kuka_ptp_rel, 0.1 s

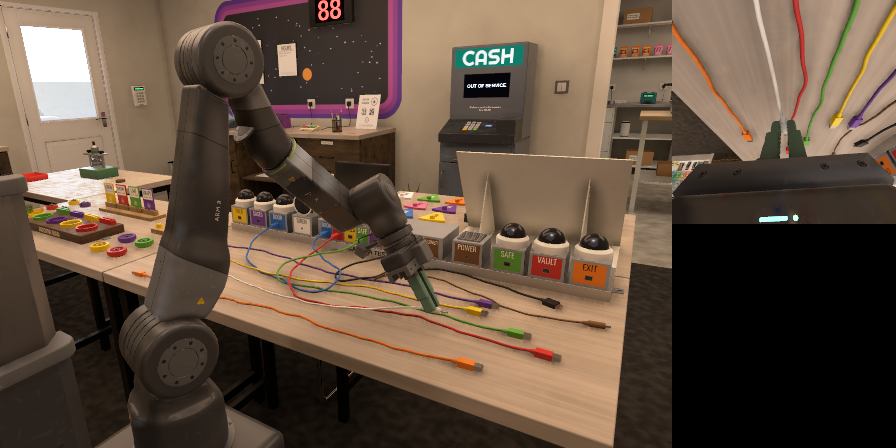R joints 17 24 107 -41 46 99, 432 -277 55, 2 -50 -87, 100 4 0, 9. Torso joints 299. Base. Camera -304 -561 453, 80 53 -29, 55 -84 -3

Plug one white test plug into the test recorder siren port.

PTP_REL {A1 -0.84, A2 -0.32, A3 -1.23, A4 1.07, A5 -1.39, A6 -5.84}
GRIP(0.0)
